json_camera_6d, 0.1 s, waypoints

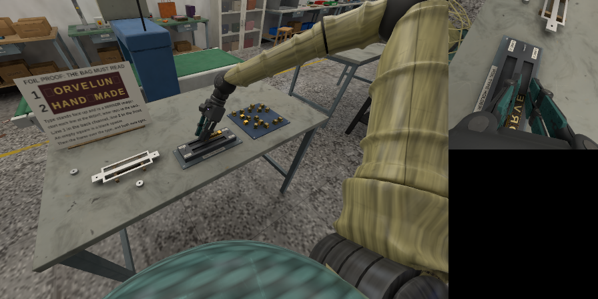R -93 -66 730, -42 79 44, -54 -61 58, 19. Base. Camera 541, 0 -70 -72
{"arm": {"position": [-0.093, -0.066, 0.730], "rotation": [-0.724, -0.008, -0.690, -0.544, -0.608, 0.578], "gripper": 0.019}, "base": [0.000, 0.000, 0.000]}

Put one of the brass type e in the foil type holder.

{"arm": {"position": [-0.094, -0.066, 0.731], "rotation": [-0.730, -0.013, -0.683, -0.536, -0.609, 0.584], "gripper": 0.029}, "base": [0.000, 0.000, 0.000]}
